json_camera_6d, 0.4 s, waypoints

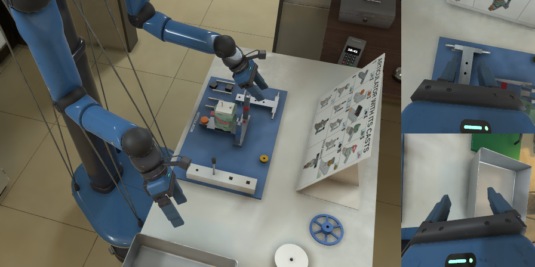R -57 202 1110, 43 81 39, -4 45 -89, 86. L 216 -148 1490, 62 62 49, -30 76 -58, 48. Base. Camera 1157, -2 -62 -78
{"right": {"position": [-0.057, 0.202, 1.110], "rotation": [0.900, -0.369, -0.231, -0.044, 0.452, -0.891], "gripper": 0.086}, "left": {"position": [0.216, -0.148, 1.490], "rotation": [0.727, -0.215, -0.652, -0.298, 0.756, -0.582], "gripper": 0.048}, "base": [0.000, 0.000, 0.000]}

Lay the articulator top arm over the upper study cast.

{"right": {"position": [-0.057, 0.202, 1.110], "rotation": [0.900, -0.369, -0.231, -0.044, 0.452, -0.891], "gripper": 0.086}, "left": {"position": [0.216, -0.123, 1.522], "rotation": [0.731, -0.224, -0.645, -0.290, 0.753, -0.591], "gripper": 0.048}, "base": [0.000, 0.000, 0.000]}
